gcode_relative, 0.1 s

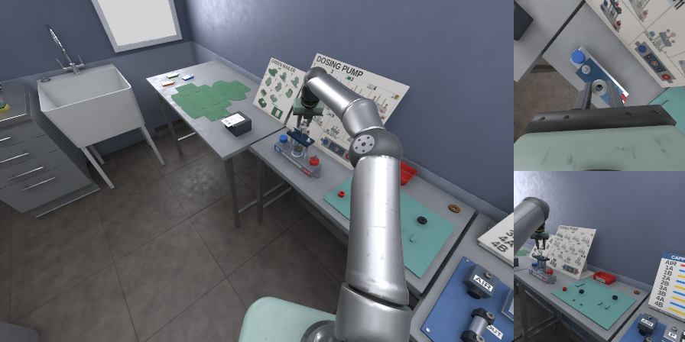R 781 161 213, 27 6 -96, 21 -98 0, 28. Base. Camera 9 169 729, 65 17 -74, 25 -97 0

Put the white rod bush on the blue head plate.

G91 G1 X-0.4 Y-0.1 Z-1.7 A0.0 B0.0 C0.0 S24.0
